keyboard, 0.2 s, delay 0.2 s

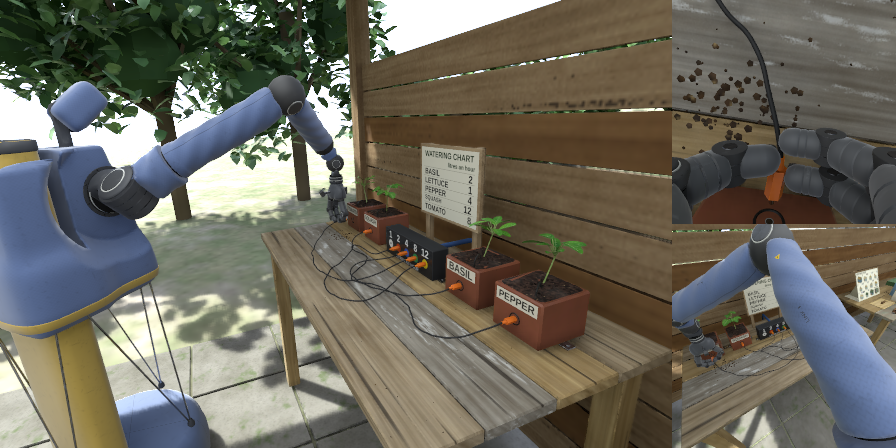R -21 477 1597, -1 100 -1, -45 0 90, 0, tips 0 -14 158, 15 5 159, -15 11 160. Base. Camera 524, -2 29 96, 100 7 0

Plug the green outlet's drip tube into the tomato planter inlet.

> d8 f1 w4 x1
